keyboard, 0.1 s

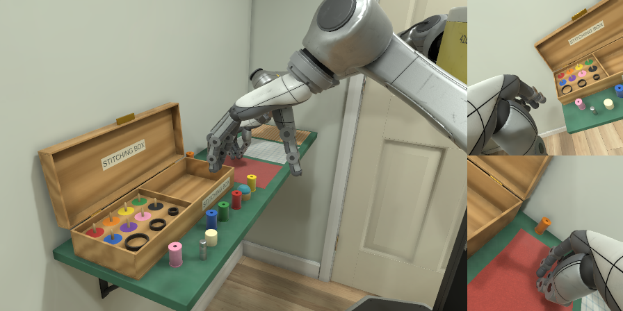R 30 447 1055, 1 100 0, -91 1 42, 0, tips 19 52 131, 25 70 136, 6 50 133, -11 56 132. L 42 220 493, 0 100 0, 99 0 -17, 104, tips 9 10 133, 25 -112 135, 6 -113 135, -11 -113 131. Base. Camera 498, 1 39 92, 100 -3 0

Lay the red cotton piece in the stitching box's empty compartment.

R> z7 thumb -1 -6 0 index 0 -6 0 middle -1 4 -1 ring 0 8 0
